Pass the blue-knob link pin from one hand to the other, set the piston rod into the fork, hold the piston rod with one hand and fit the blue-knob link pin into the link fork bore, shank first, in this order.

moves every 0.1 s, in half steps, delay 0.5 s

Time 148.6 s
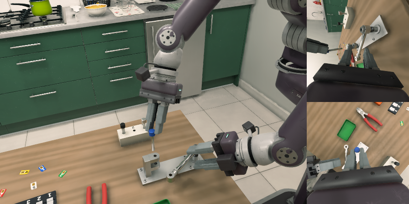C533 R496603363478587457410500544015e560509407 L520621360421549538538587468036e595531338

L486514508
L486518511
L487518509
L488516508
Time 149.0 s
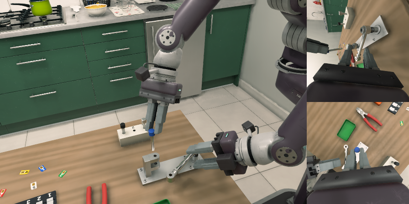C533 R496603363478587457410500544015e560509407 L519623360422549538539587468036e595532338

L491512505
L493508504
L497506503
L499502501
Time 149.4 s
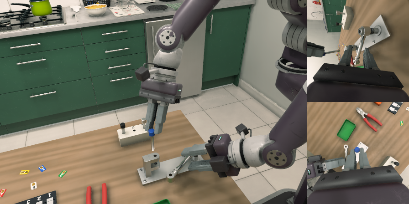C533 R496603363478587457410500544015e560509407 L516626362422549538538587468036e592536339

hold
L503498500
L503498500500500500464
hold
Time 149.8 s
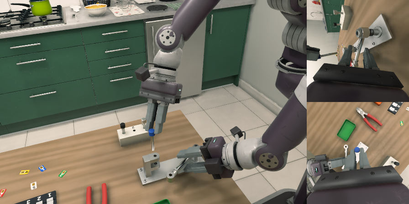C533 R496603363478587457410500544015e560509407 L514629363422549538538587468036e590539340

hold
hold
hold
R503498500 L500498503500506500500
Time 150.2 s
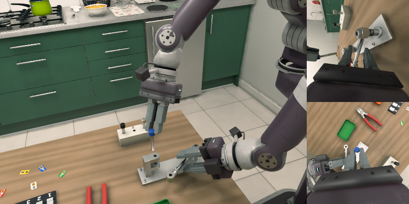C533 R496603363478587456410500544015e560509407 L513629363422549538539587468021e590539340

R503502500 L497498506500512500500
R504506502 L495498510501520501500
R506506503 L493498512501528501500
R504508502 L492498515500532500500
R504510502501500499500 L494498517501534501500
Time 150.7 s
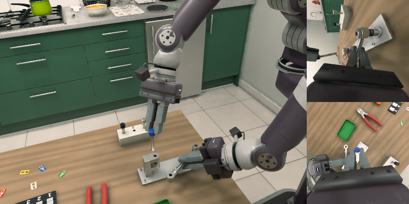C533 R496603363478587457410500544015e560509407 L513629364423549541537586466012e590539340

R507510502 L494496517501534501500
R507508502501500501500 L495498515501532501500
R506506503501500501500 L497498514501526501500
R504506502 L498498513501520501500
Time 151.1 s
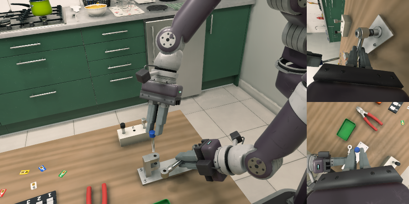C533 R496605364478588457410500544015e560509407 L511629366435549558529586459012e587541336

R503504500 L500498508501514501500
R503502500 L500498506501508501500
hold
hold
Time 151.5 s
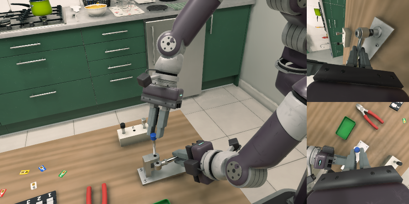C533 R497607364478588458410499544015e559510407 L510629369449549571519587454012e582546332

L501498501499500501500
hold
hold
hold
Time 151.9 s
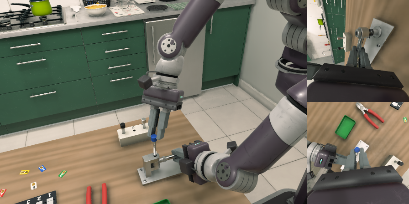C533 R497608364478588458410499544015e559511407 L510629370454549574516587453012e581548332

L500498503
R501500501 L500498503500502500500
hold
R500502500
R501504499
R503506500
R503506500
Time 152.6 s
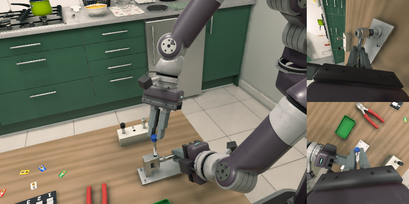C533 R497608364478588458410499544015e559511407 L510629371455549575515587452012e581548332

R501506501
R501504501
hold
hold
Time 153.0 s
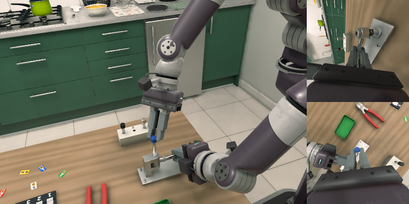C533 R497610364478588458410499544015e558512406 L510629371455549575515587452012e581548332

R503502500
R503506500
R501510501
R501512501
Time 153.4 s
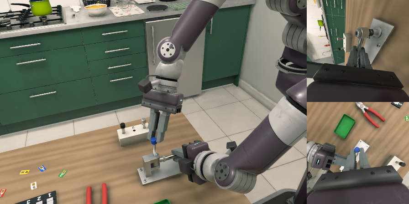C533 R497611364479588457410500544015e557512406 L510629371455549575515587452012e581548332

R501516501
R503520500
R503522500
R501522501
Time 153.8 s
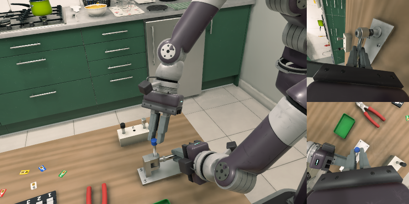C533 R497612364478588458410499544015e557513406 L510629371455549575515587452012e581548332

R501522501
R501522501
R501520501
R503514500
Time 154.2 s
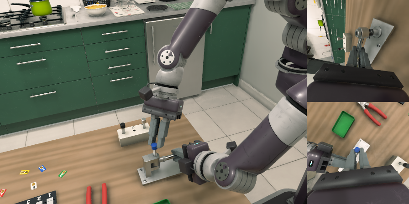C533 R497617364479588458410499544015e555516405 L510629371455549575515587452012e581548332

R503508500
R500504500
hold
hold
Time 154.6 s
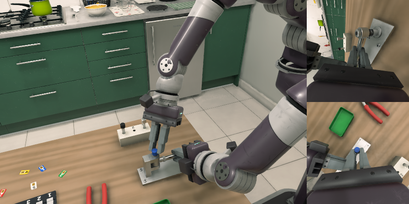C533 R497622364479588457410500544015e553519405 L510629371455549575515587452012e581548332

R501502499503500500511 L500498503501500501518
R501500499503500500517 L500498503501500501524
R501500501500500500500 L501498501499500501500
R503496503
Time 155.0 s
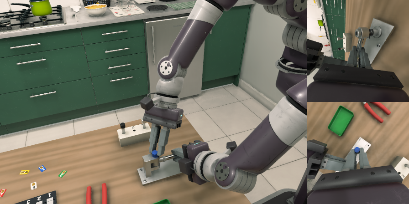C533 R497623364478588457410500544015e553520405 L510629371455549575515587452012e580548331

R504488504 L506490495496500498500
R504480507 L510484488492500497500
R505466514 L515474478485500495500
R505452523 L519464468478500494500
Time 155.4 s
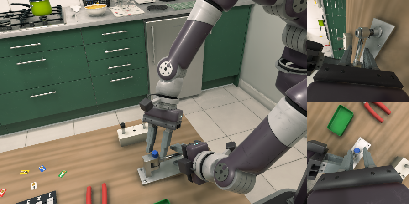C533 R497623364479588458410499544032e553520404 L510629371455549575515587452036e580548332

R505442528 L524454461472500491500
R506436530500500500540 L527450458468500489540
R505438528500500500540 L524456461471502489540
R505448526501500499540 L519464468476502492540
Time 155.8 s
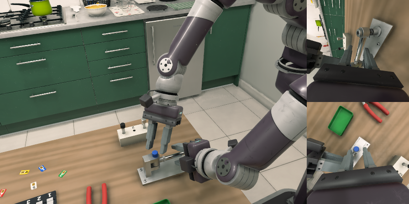C533 R497619366478588458410499544032e554517406 L512626368456555571517583447036e582542331

R502464517501500499526 L512476478483500494520
R503478509 L507488488490500495500
R501488504
R501496501 L504496499
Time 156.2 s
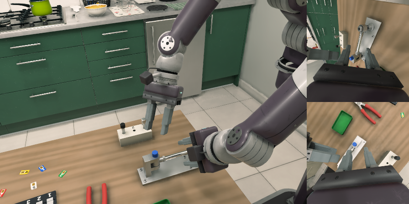C533 R498606373478588457410499544068e560508411 L517616360461571558522568430074e588526332

L503498500
hold
hold
hold
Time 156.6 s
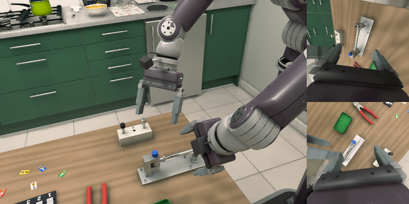C533 R498600375479588458410499544094e562505413 L518613357463577552524562425094e590522332

hold
hold
hold
hold
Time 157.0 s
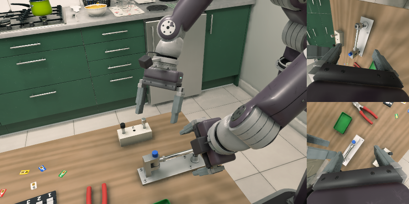C533 R498600375479588458410499544094e562505413 L518613357463577552524562425094e590522332

hold
hold
hold
hold
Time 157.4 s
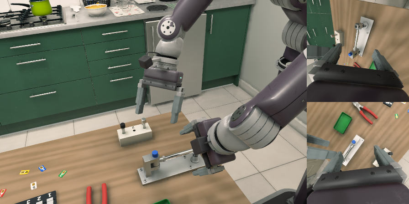C533 R498601375479588458410499544094e562505413 L518613357463577552524562425094e590522332

hold
hold
hold
hold
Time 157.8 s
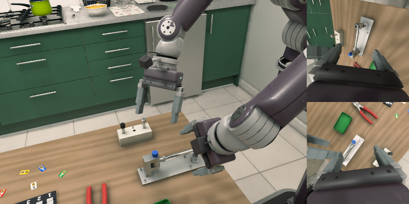C533 R498601375479588458410499544094e562505413 L518613357463577552524562425094e590522332

done
